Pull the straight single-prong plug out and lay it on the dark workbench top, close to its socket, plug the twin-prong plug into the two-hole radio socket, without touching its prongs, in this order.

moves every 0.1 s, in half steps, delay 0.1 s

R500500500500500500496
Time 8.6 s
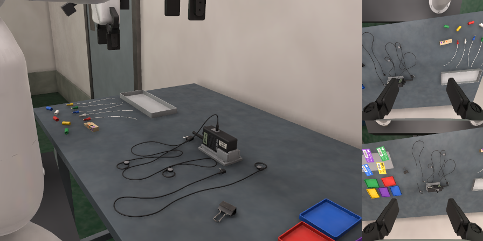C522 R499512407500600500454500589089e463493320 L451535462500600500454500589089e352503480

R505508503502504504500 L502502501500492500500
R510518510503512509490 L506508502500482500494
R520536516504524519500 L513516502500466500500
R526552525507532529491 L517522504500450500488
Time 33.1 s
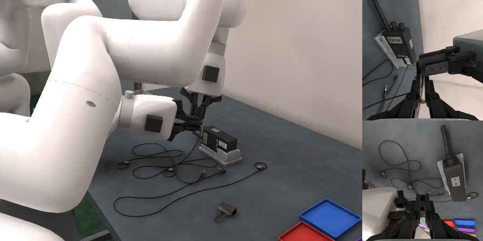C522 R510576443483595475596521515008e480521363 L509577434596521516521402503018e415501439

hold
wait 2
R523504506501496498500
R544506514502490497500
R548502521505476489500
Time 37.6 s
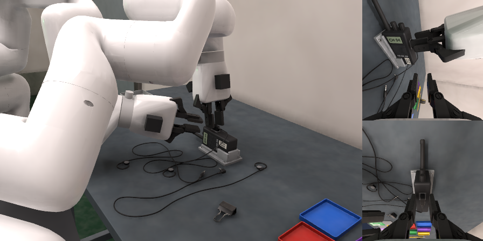C522 R523583452512598483583500556026e478521364 L509577434597521515521402503018e415501439

hold
hold
R500480500 L488492499
R500460500 L476482496
R500436500 L462474491
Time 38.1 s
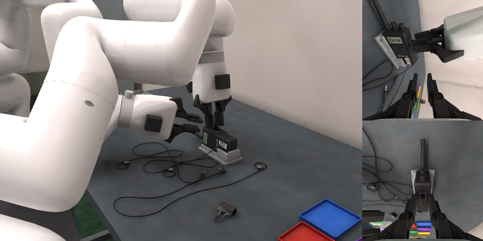C522 R523581452512598482583500556026e478521364 L507576434596521516521402503018e412500440

R501432498 L459472493
R500440500 L462476495
R500458500 L473482496
R499482497 L487490498500498500500
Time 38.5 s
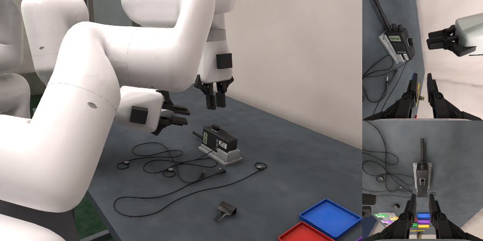C522 R523567452512598483583500556026e479526367 L500571432597521515521402503018e404496442

L496496499
hold
hold
R500500500
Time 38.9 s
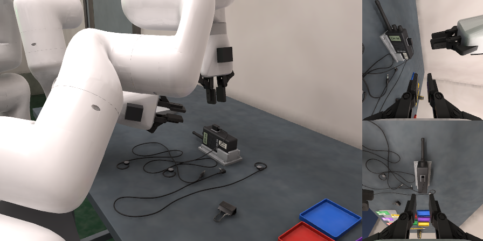C522 R523566452512598483583500556026e479526367 L498570432596521516521402503018e403496442

hold
hold
hold
hold
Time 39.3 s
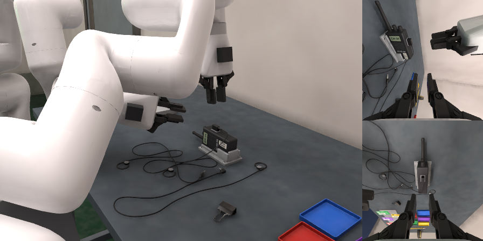C522 R523566452512598483583500556026e479527367 L498570432596521516521402503018e403496442

hold
hold
hold
hold
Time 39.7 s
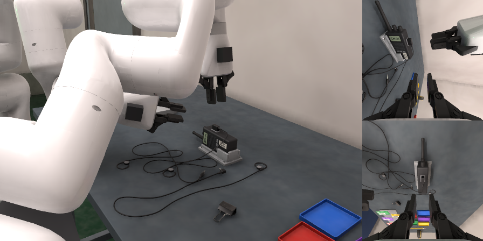C522 R523566452512598483583500556026e479527367 L498570432596521516521402503018e403496442

hold
hold
hold
hold
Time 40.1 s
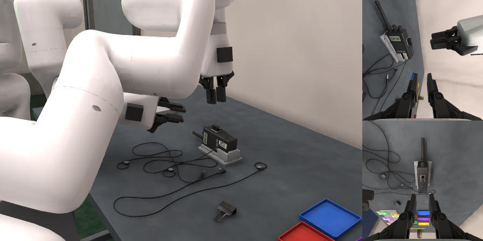C522 R523566452512598483583500556026e479527367 L498570432596521516521402503018e403496442

done
